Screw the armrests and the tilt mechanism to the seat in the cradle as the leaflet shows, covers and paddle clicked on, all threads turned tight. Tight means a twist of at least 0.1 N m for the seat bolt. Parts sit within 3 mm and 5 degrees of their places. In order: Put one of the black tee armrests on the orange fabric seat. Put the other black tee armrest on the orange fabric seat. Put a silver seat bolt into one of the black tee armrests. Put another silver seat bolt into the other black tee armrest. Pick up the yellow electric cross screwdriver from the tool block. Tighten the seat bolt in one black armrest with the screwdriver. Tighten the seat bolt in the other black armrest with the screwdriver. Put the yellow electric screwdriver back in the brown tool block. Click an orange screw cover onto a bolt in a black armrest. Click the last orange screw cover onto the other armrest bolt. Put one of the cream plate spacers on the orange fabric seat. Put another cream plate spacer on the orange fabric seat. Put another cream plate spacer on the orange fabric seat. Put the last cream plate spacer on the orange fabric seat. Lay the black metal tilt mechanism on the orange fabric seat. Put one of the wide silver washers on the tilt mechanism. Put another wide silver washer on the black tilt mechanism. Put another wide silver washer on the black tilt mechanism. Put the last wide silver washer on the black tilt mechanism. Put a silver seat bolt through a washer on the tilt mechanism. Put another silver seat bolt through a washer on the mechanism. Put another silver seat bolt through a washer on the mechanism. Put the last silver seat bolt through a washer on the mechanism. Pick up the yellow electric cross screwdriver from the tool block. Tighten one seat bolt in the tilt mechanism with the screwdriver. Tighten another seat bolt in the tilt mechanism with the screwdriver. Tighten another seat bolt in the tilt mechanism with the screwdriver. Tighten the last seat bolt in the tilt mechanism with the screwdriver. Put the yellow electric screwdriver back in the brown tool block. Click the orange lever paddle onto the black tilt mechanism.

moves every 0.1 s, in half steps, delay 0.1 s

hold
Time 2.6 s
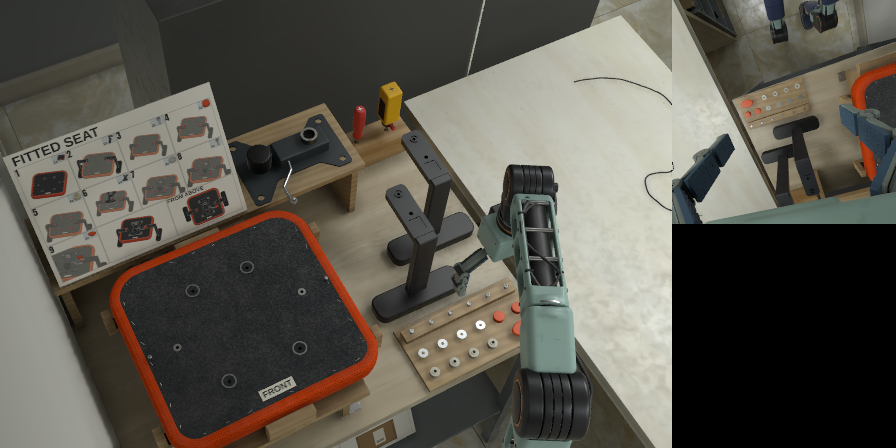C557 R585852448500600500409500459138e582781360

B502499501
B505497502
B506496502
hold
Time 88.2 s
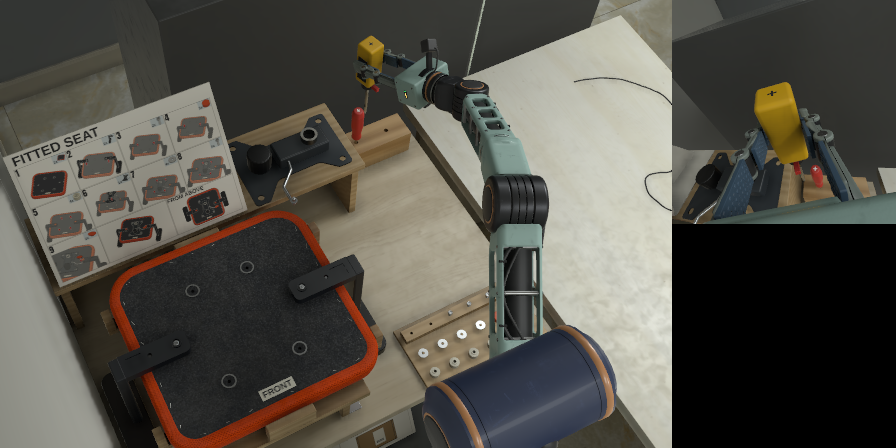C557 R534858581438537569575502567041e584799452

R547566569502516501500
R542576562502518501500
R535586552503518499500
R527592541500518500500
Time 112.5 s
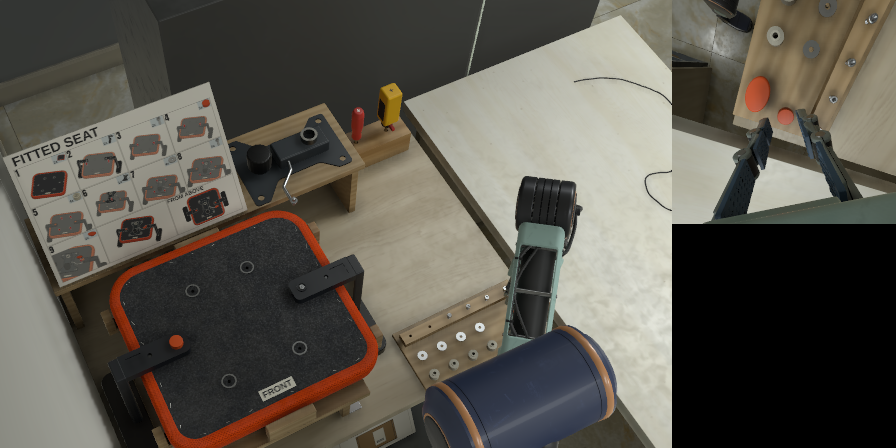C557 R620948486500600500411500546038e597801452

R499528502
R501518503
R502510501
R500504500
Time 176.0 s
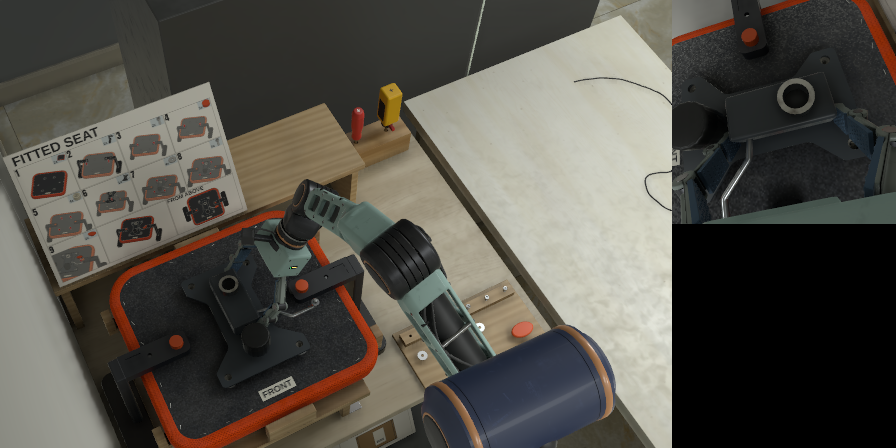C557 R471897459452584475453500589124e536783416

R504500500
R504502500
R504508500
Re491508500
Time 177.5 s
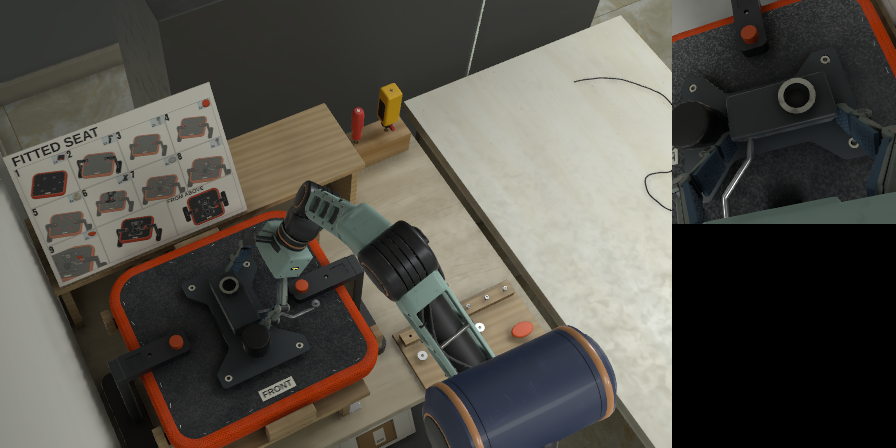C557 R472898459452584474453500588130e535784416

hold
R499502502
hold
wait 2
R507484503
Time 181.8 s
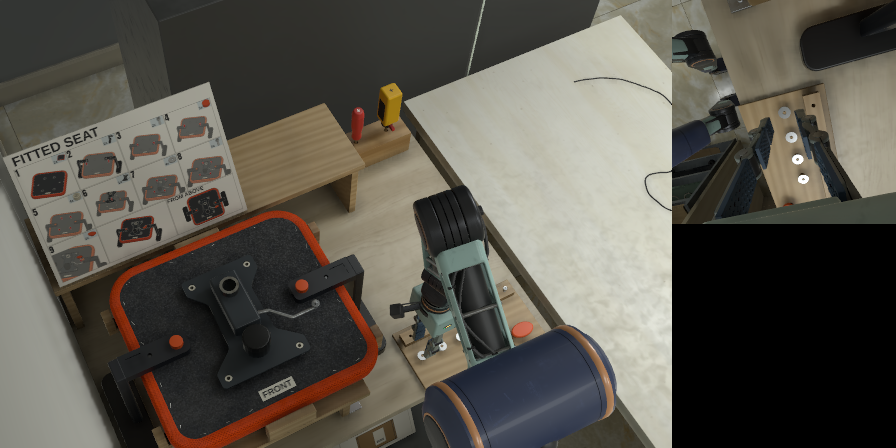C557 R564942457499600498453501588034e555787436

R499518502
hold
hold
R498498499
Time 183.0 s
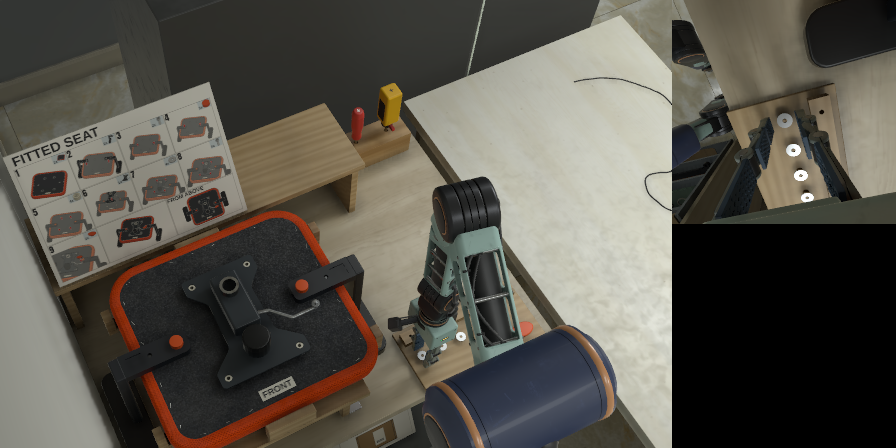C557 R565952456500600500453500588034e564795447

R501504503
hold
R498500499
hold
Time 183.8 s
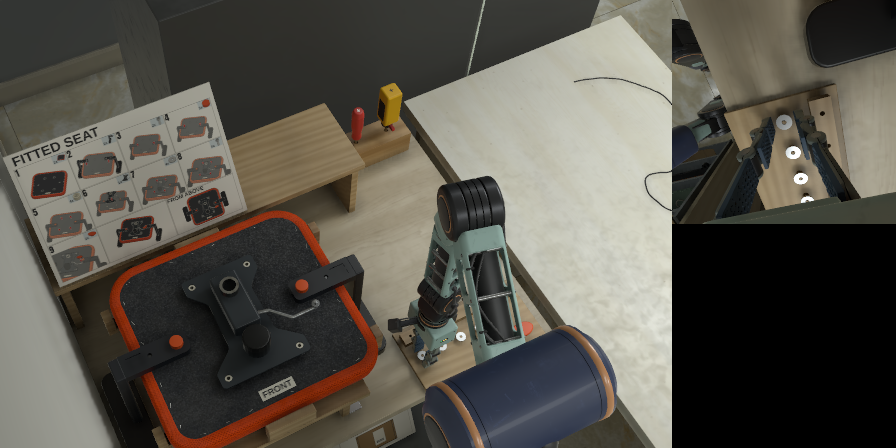C557 R565953457500600500453500588025e566796448

hold
hold
hold
hold
R500480500
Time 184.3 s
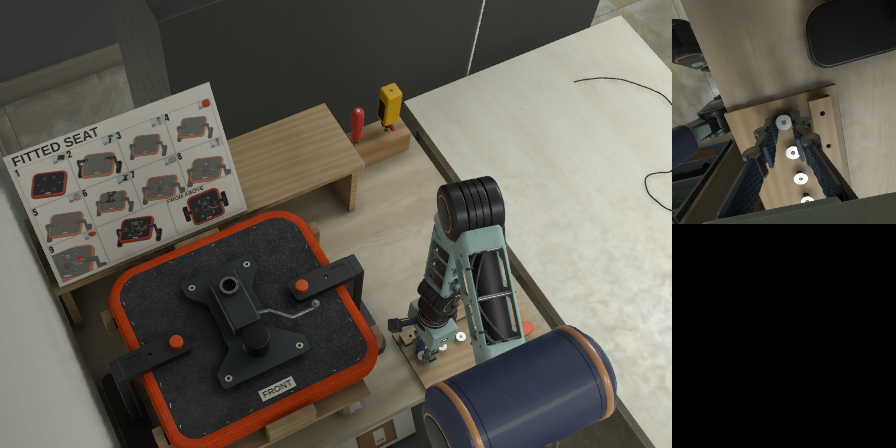C557 R565953457500600500453500588021e566796448

R500458500
R496432498
R493410497
R486396496
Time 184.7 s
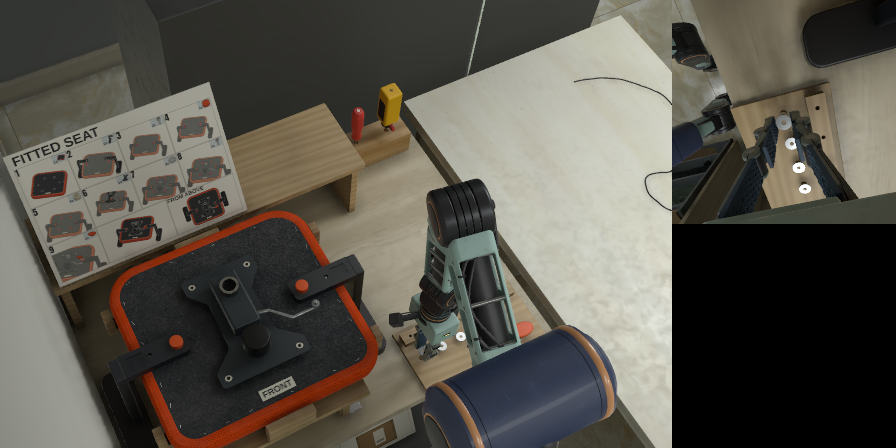C557 R565945457499600500453500588021e559789440

R481394493
R474396490
R467396486
R458402485e490456394
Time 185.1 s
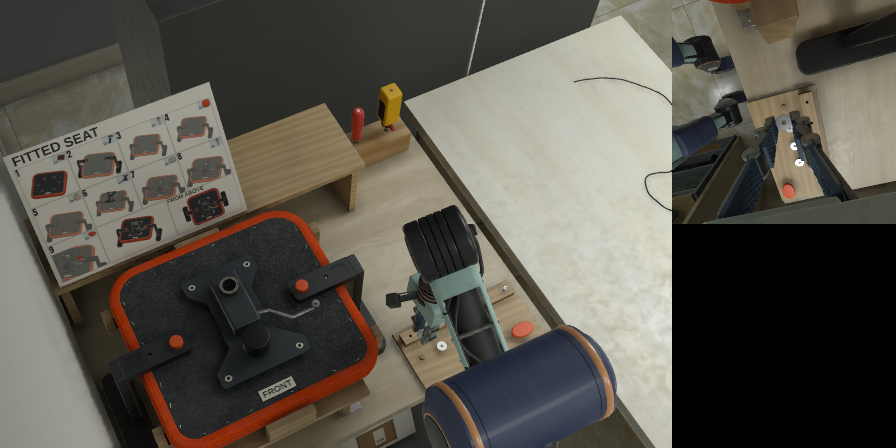C557 R560921455499600500453499588021e549774416

R450404483
R441410479
R433412477
R428420475
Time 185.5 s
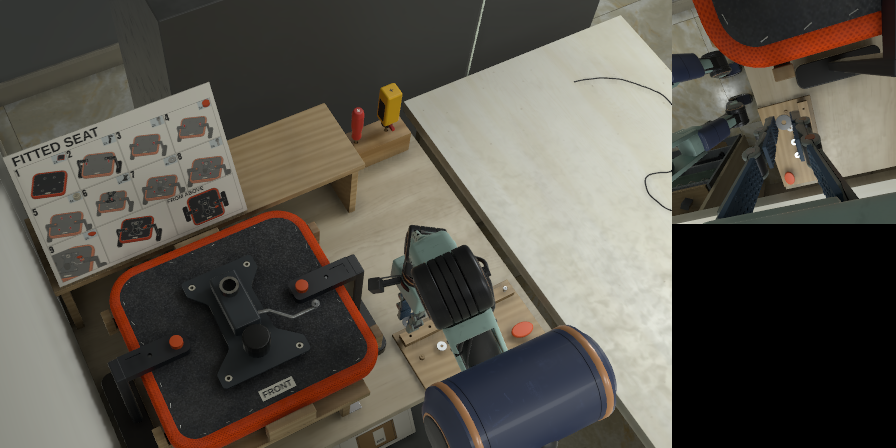C557 R550900451499600500453499588021e551765393

R422428474
R414434471
R409444468
R405452467
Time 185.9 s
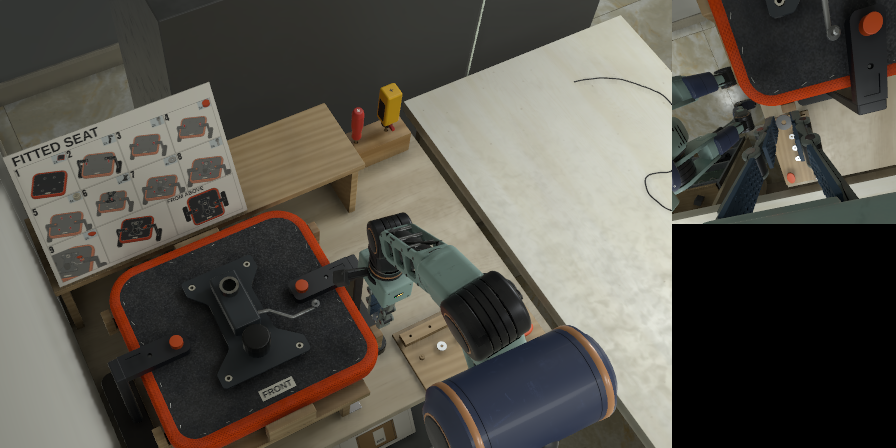C557 R533884445500600500453500588021e560760381

R400458464
R398466463
R396476462
R396486462e446520474
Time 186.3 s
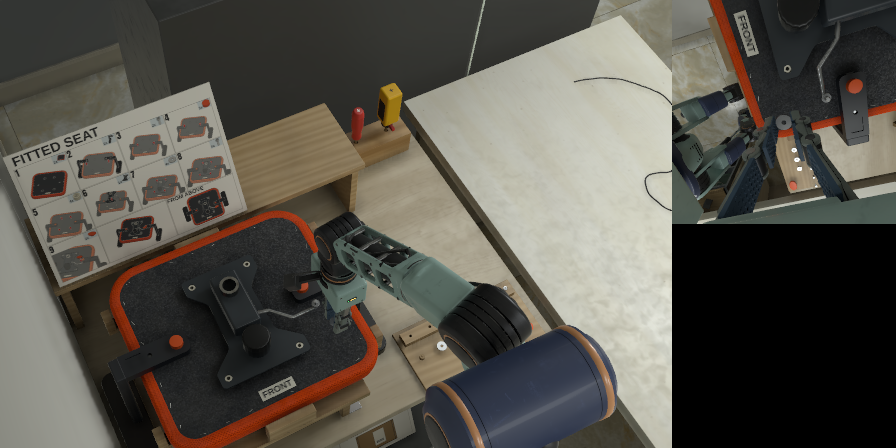C557 R512875437500600500453500588021e557761377

R396492462
R397502460
R399512461
R400528464
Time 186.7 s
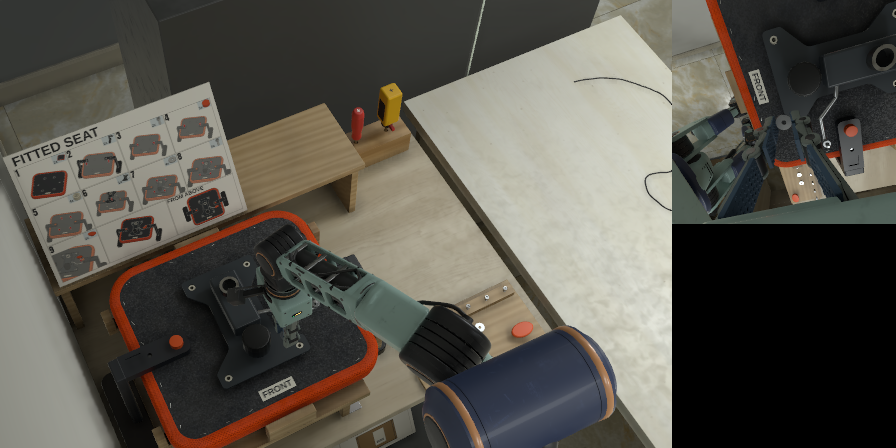C557 R490873428501600500453501589021e544766372

R407542467
R428556475
R450562483
R475554493
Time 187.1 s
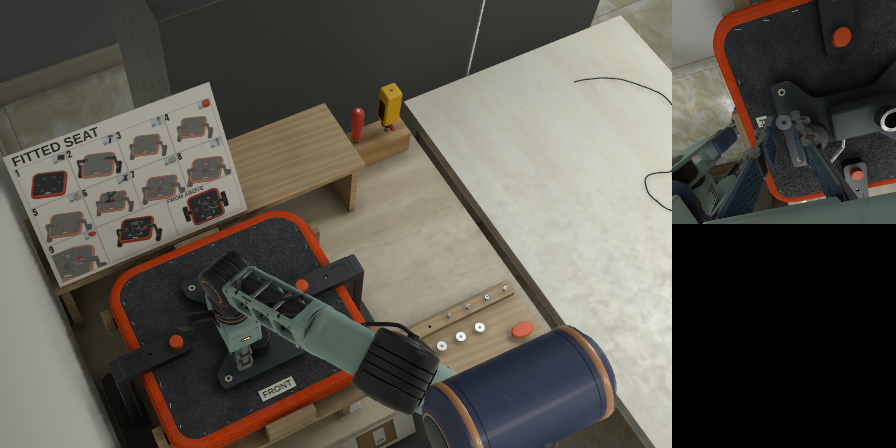C557 R470882421501600500454501589021e530775369

R492538498
R500520500
hold
hold
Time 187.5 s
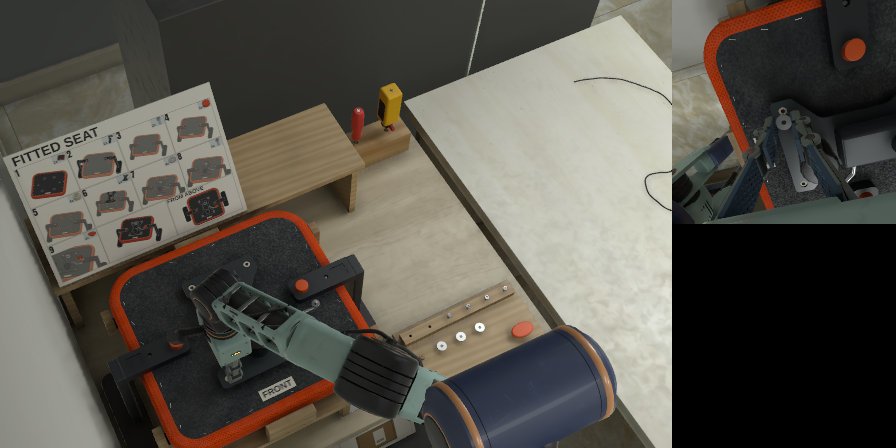C557 R467890420500600500454500589021e525779369

hold
R496502498
R491506496
R493514497
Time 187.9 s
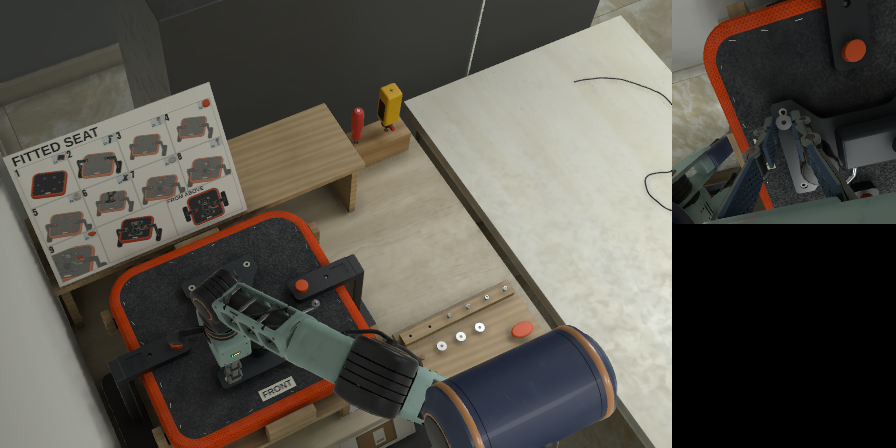C557 R466891419500600500454500589021e525779369

R496518498
R500518500
R500516500e491508496
R500514500
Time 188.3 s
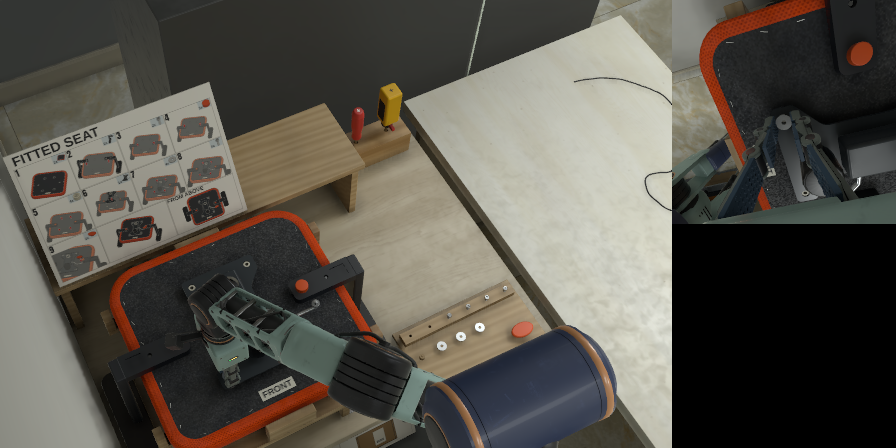C557 R466894419500600500454500589021e523781369

R500510500
R500506500
hold
hold
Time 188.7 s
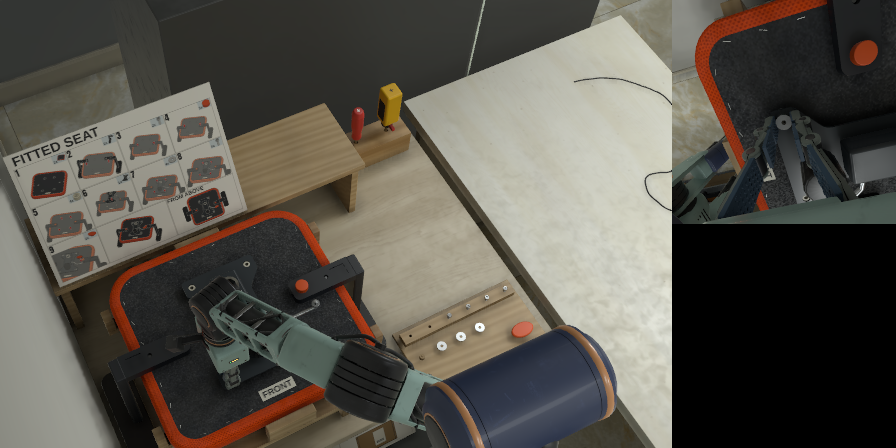C557 R465896419500600500454500589021e522782369

hold
R500500500500500500511
hold
hold
hold
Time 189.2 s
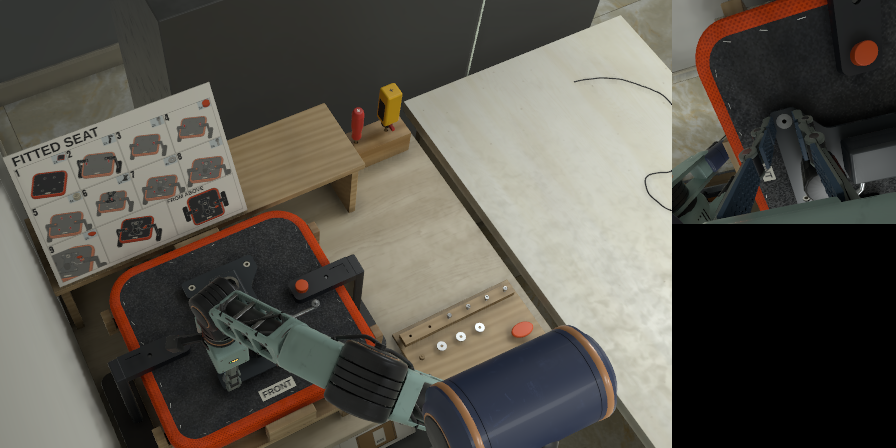C557 R465896419500600500454500589032e522782369

hold
hold
R504474502
R509446504500500500503
R528424511
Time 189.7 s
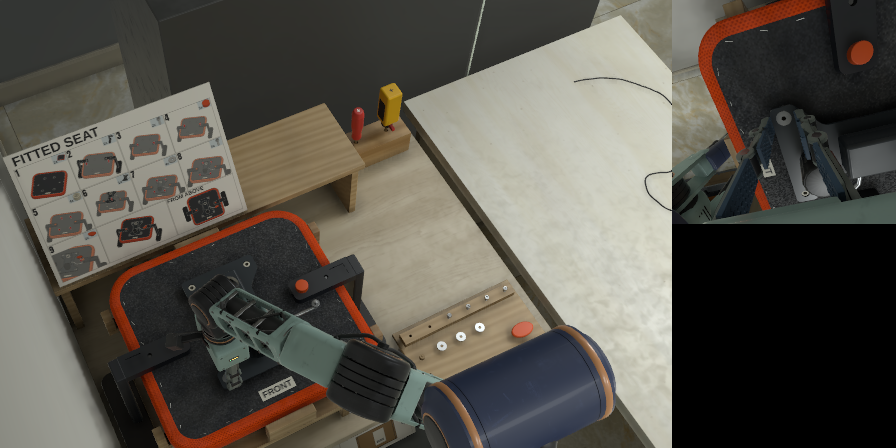C557 R466892419500600500454500589032e523781369

R551418519
R573430528
R590452534
R598474540
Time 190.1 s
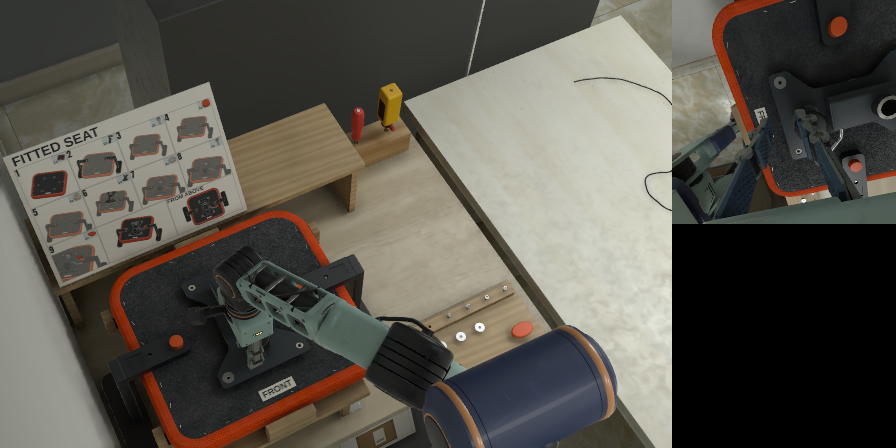C557 R478877424499600500454500589035e535771370

R602490541e555470515
R605502540
R603512540
R605520540
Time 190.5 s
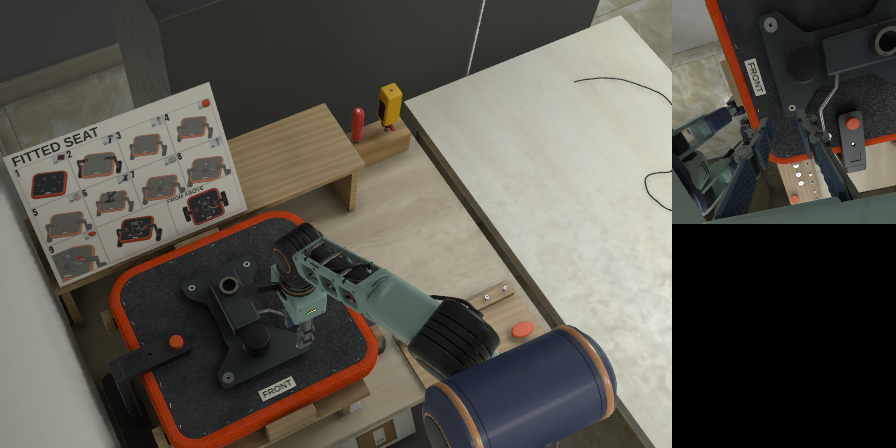C557 R501875433499600499453500588035e549764374

R601526539
R598532537
R598538537
R596542536
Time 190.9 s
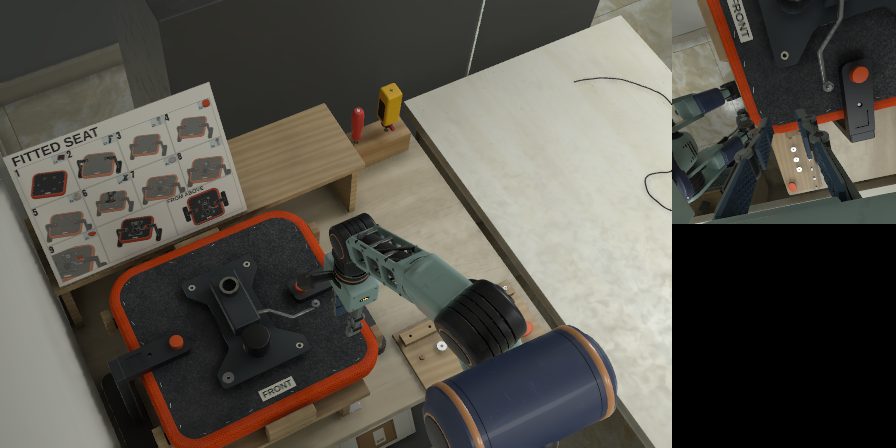C557 R523882441499600499453500588035e557761379

R593548537
R589554535
R588558533
R585562531501500498500
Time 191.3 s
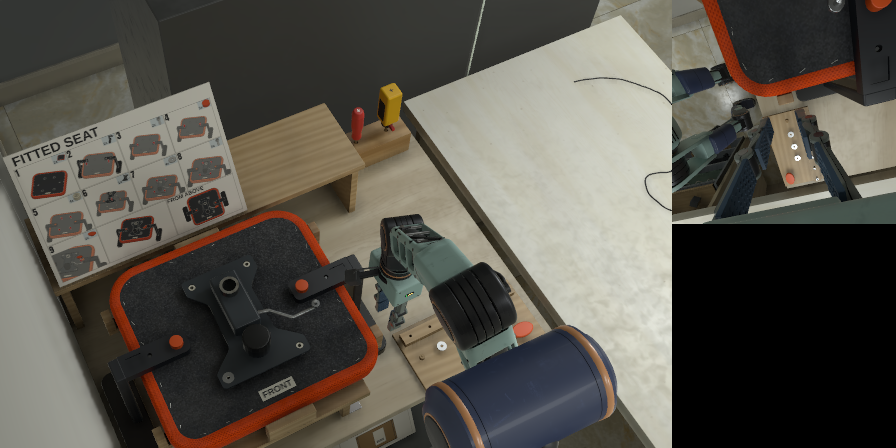C557 R543893450499600499453500588035e556762387

R582566532e469528567
R579574530
R575578529
R568584525
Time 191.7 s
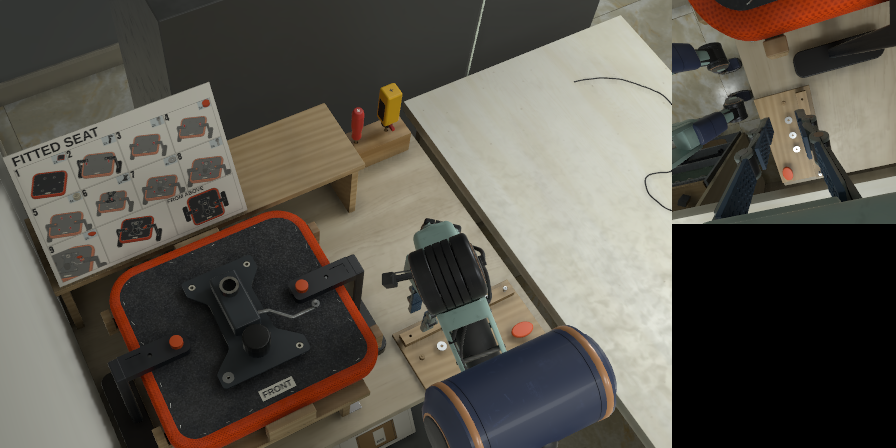C557 R561908456500600499453501589035e550768402

R558590523
R551596519
R542598515
R527594508
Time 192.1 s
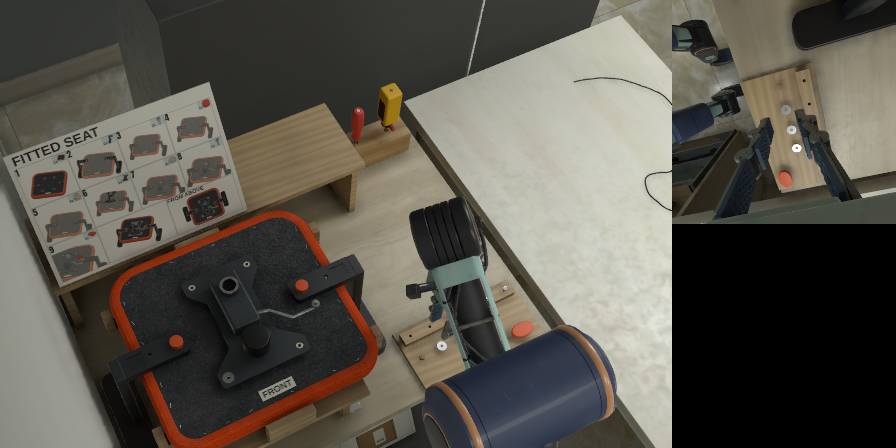C557 R573929461500600499454501589035e552779425

R513582506
R505560503
R501538503
R500518500
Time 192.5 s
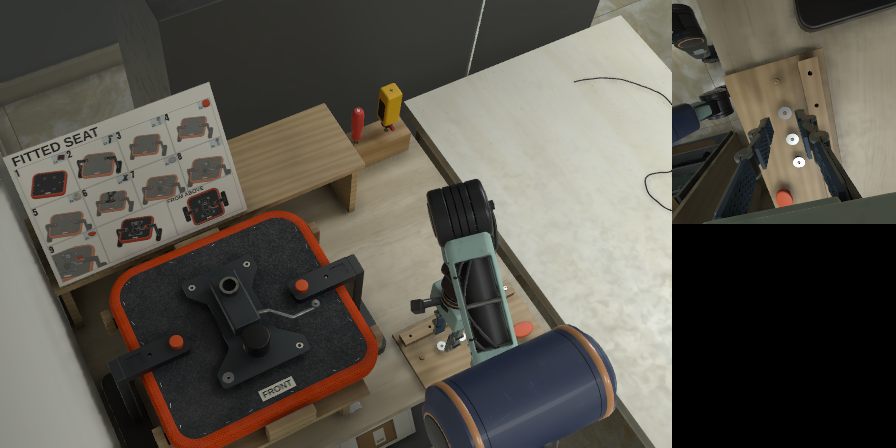C557 R576945462500600499453501588035e560791441

hold
R500500500
hold
R500502500
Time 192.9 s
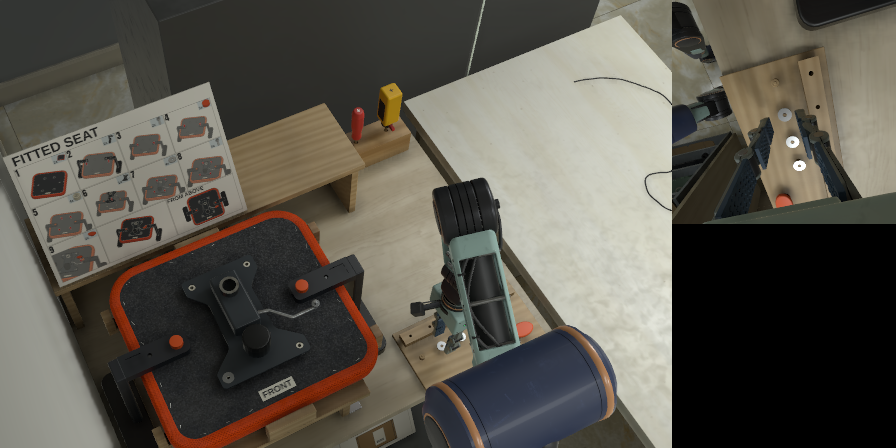C557 R576946462500600500453500588035e563792444

R499514502
R499528502
R500530500
R500524500
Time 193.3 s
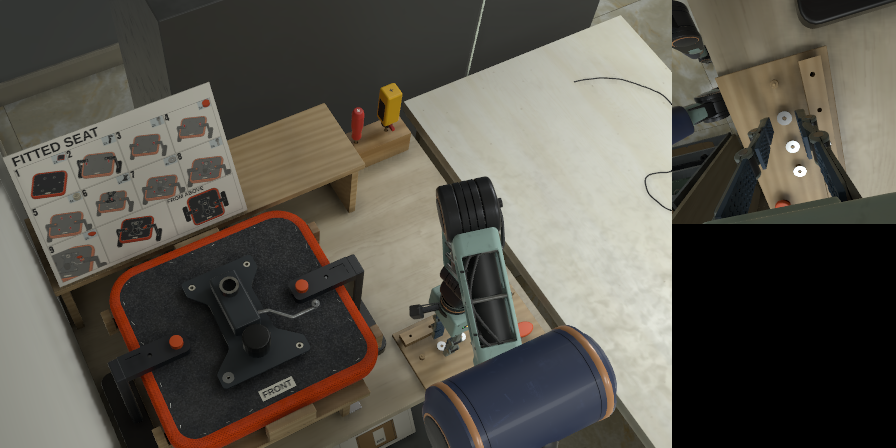C557 R576950463500600500453501588035e564795446

R500516500
R499508502
hold
R500500500
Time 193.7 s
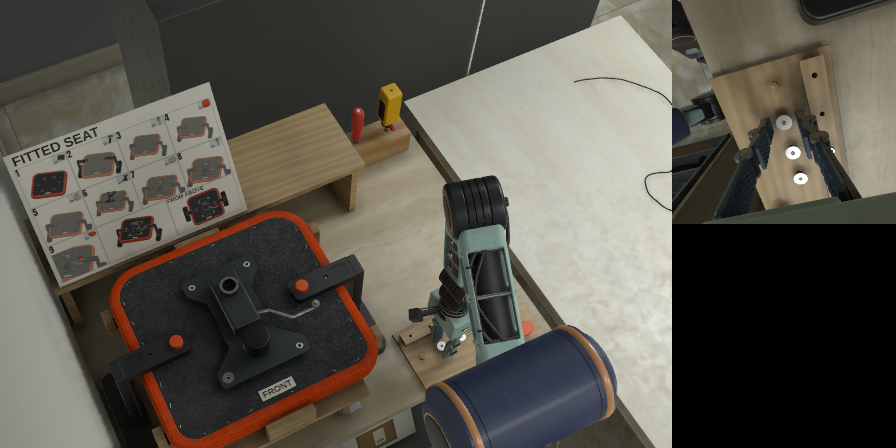C557 R576953463500600500453500588035e568797449

hold
hold
R500500500500500500477
hold
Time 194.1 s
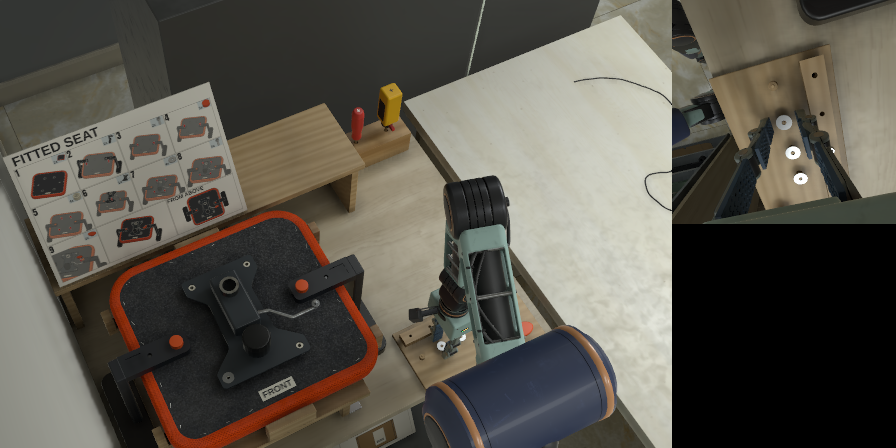C557 R576953463500600500453500588035e568797449

hold
hold
hold
hold
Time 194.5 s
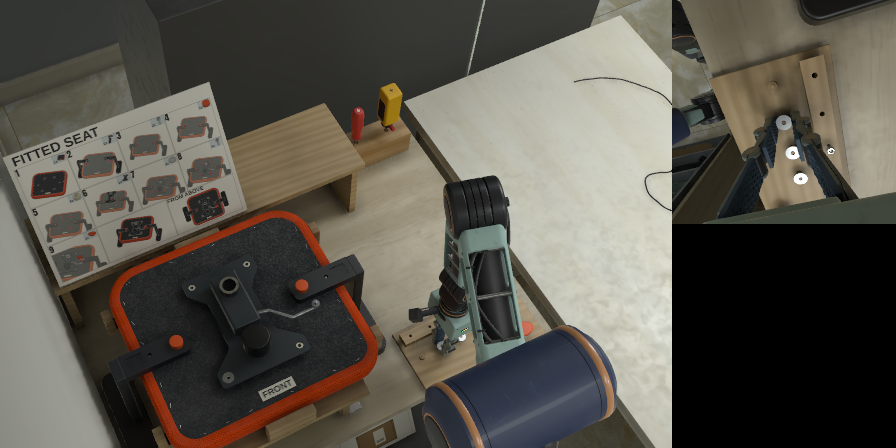C557 R576953463500600500453500588021e568797449

hold
hold
R500482500
R498460499e461472471
R494436499e440456450
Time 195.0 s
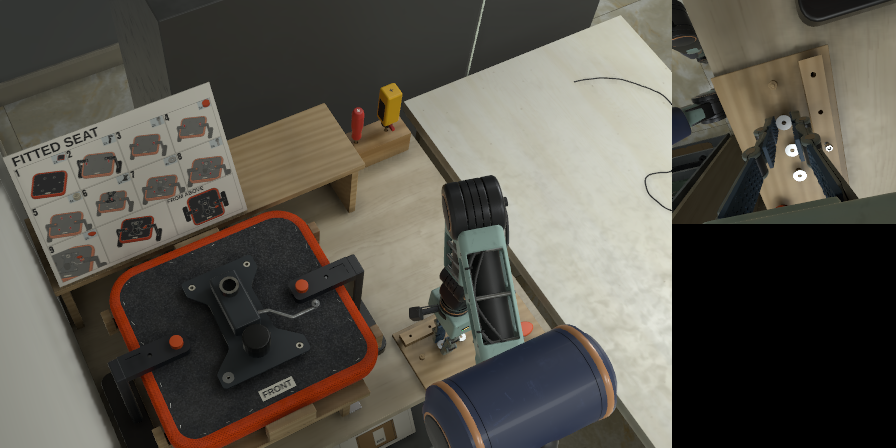C557 R576951463500600500453500588021e567796448

R488416501e436446430
R479404501e434442416
R468402503e439446409
R457402502
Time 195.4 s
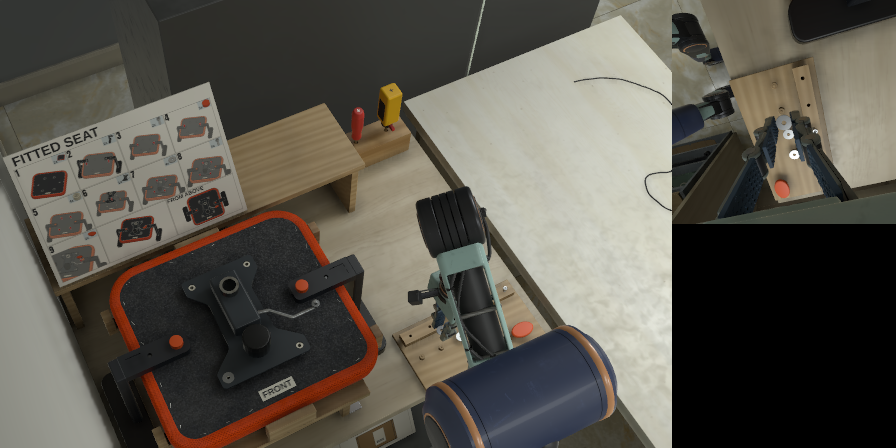C557 R572932463499600500453499588021e555784434

R448406502
R441412503
R434416504
R428422504
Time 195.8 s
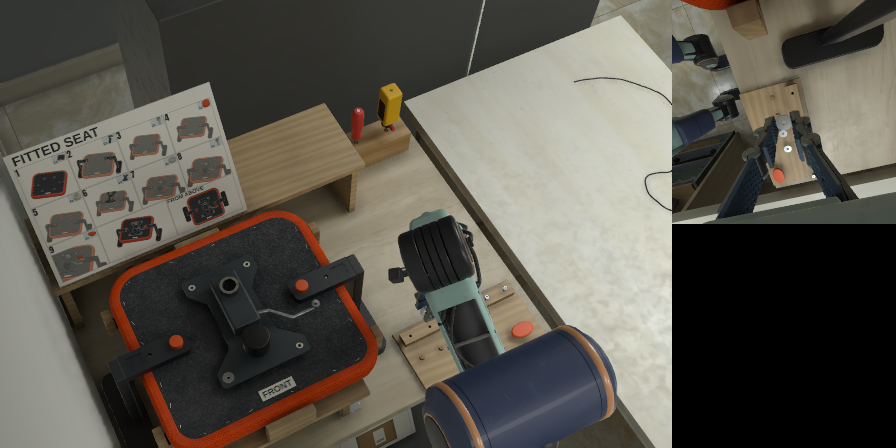C557 R560912463500600500453500589021e547774413

R422426505
R416432505
R413438506
R409442506
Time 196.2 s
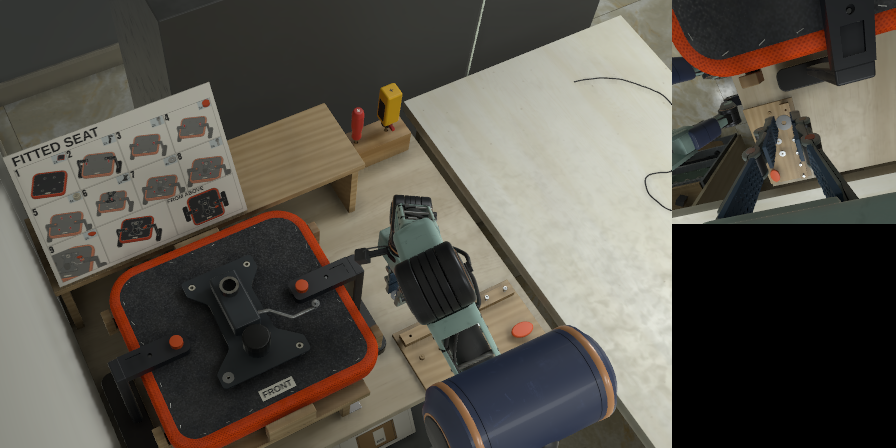C557 R543896464500600500453500589021e545769399

R406446507
R403450505e473510478
R401456504e468514483
R398460505e468518489
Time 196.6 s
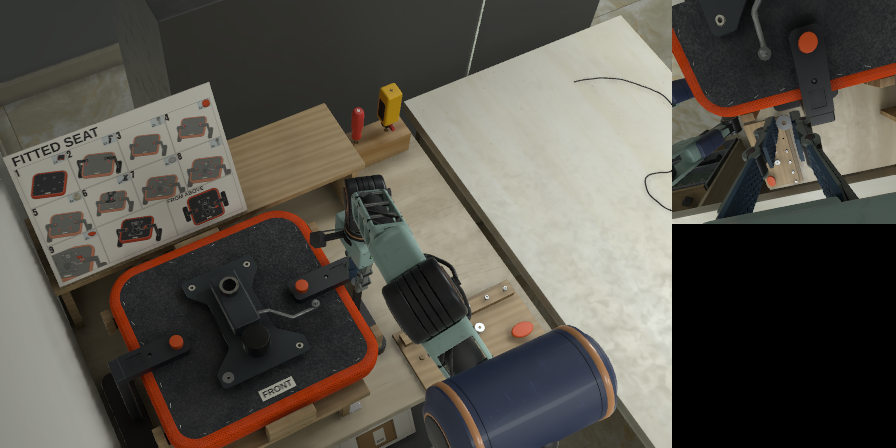C557 R523884465500600500454500589021e541769392

R400464506e465522495
R398470505
R396474504
R396480504
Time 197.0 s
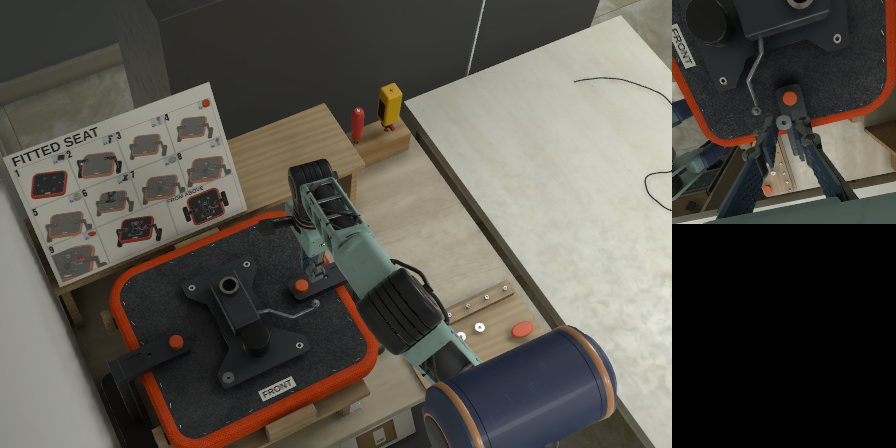C557 R500876466500600499454501589021e533774391

R396484504
R394488505
R394496505
R394504505
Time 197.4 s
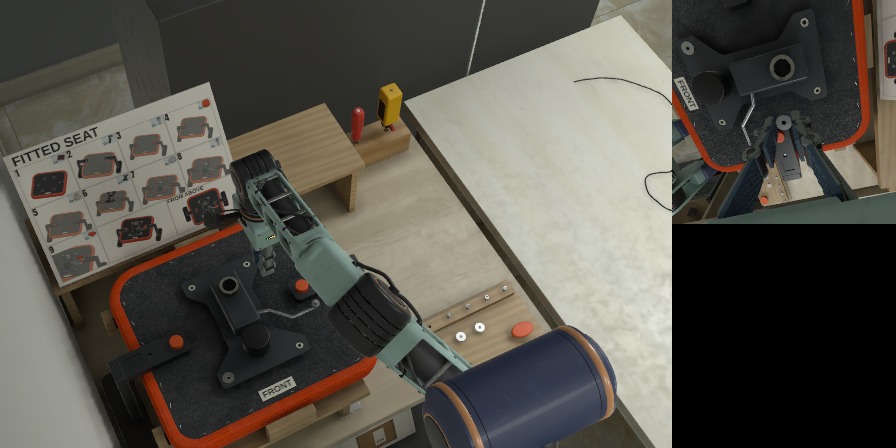C557 R477873467501600499454501589021e523783394

R394514505
R398530505
R407546505
R430558503
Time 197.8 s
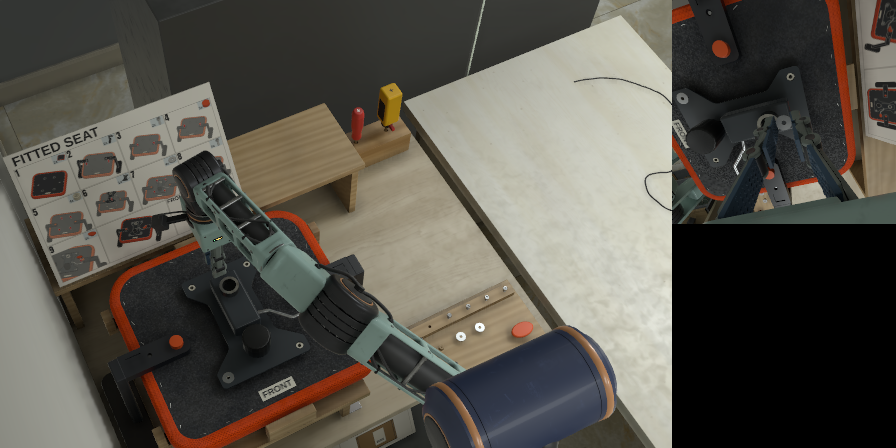C557 R455877467501600499454501589021e513798402

R456564504
R479554503
R492538503
R500518500
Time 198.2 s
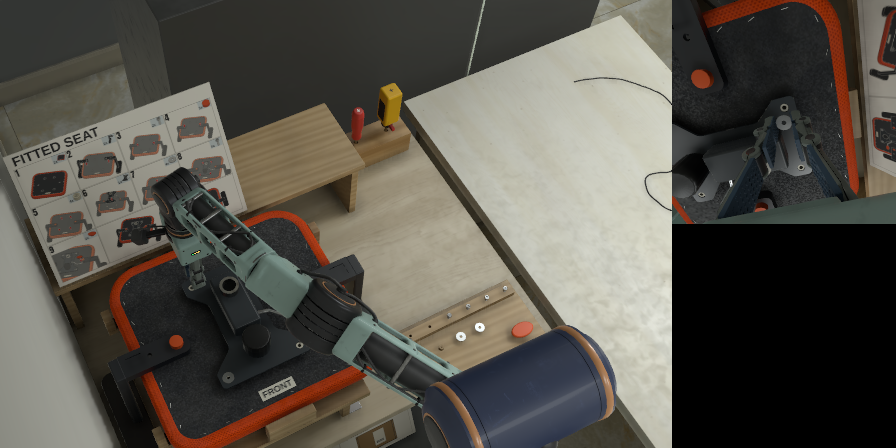C557 R446889468500600499454501589021e508811407

hold
R500500500
hold
hold
R492502498
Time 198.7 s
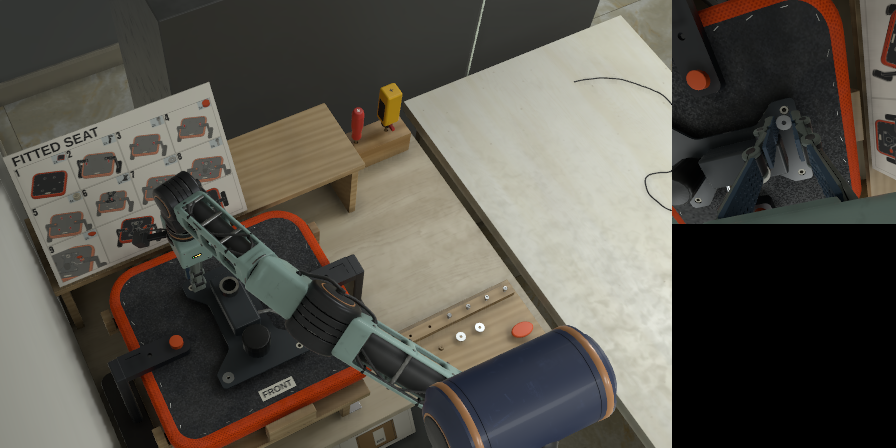C557 R446891468500600500454500589021e508811407

R486506498
R487512499
R496516500
R500518500
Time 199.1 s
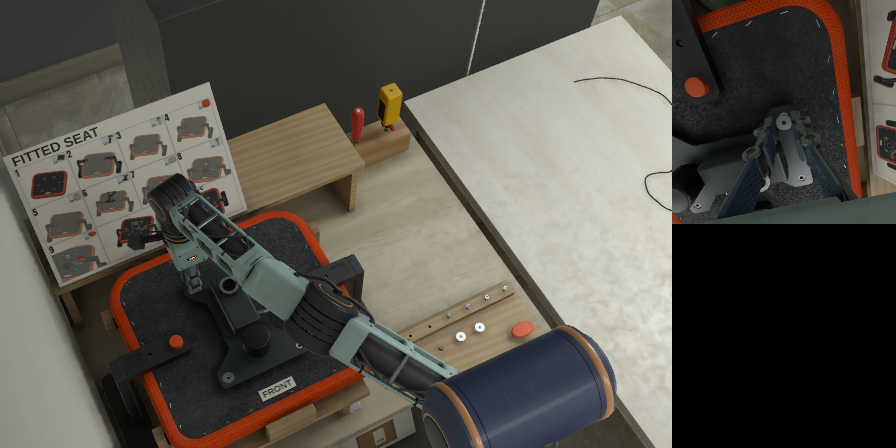C557 R444893467500600500454500589021e507813408

R498516499
R498512499
R500510500
hold
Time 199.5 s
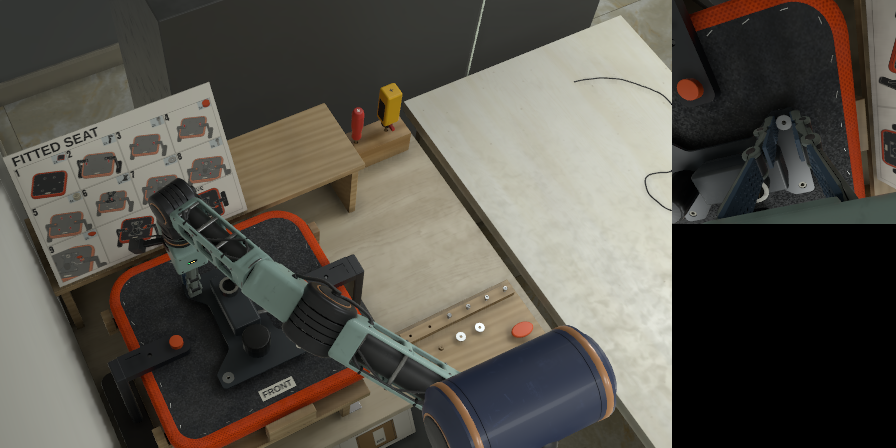C557 R444896467500600500454500589021e507815408

hold
R500502500500498500511
hold
hold
